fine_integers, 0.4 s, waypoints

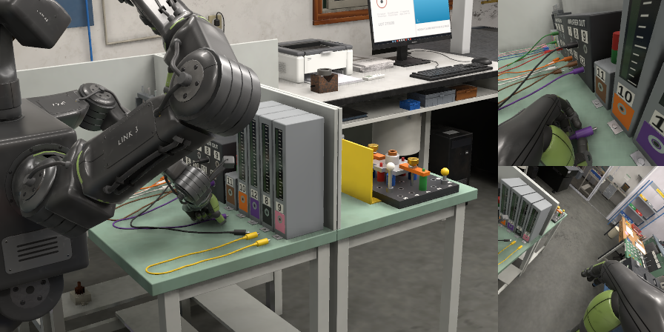R 302 -167 440, 0 0 -100, 100 0 0, 96, tips 15 -12 123, 21 106 124, 4 106 125, -13 107 122, -28 104 102. L 581 296 0, 52 1 -86, -8 -99 -7, 7, tips 17 -32 106, 18 -63 108, 6 -43 74, -10 -41 66, -22 -39 60. Base. Camera -252 -1227 710, 49 81 -31, 85 -53 -3
30210,-16711,44007,-22215,-22203,18,9600,1496,-1204,12306,2111,10565,12424,395,10633,12532,-1254,10668,12163,-2815,10436,10223,58081,29598,42,-29824,1509,-8310,668,1704,-3150,10644,1790,-6295,10766,623,-4342,7427,-983,-4059,6591,-2162,-3881,5952,0,0,0

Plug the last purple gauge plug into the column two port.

30177,-16693,44018,-22222,-22211,32,9600,1492,-1200,12307,2113,10562,12425,393,10631,12533,-1256,10666,12164,-2816,10434,10224,58082,29642,-139,-29802,1533,-8342,670,1691,-3159,10627,1760,-6260,10761,619,-4355,7396,-986,-4051,6522,-2156,-3926,5928,14,-2,-5
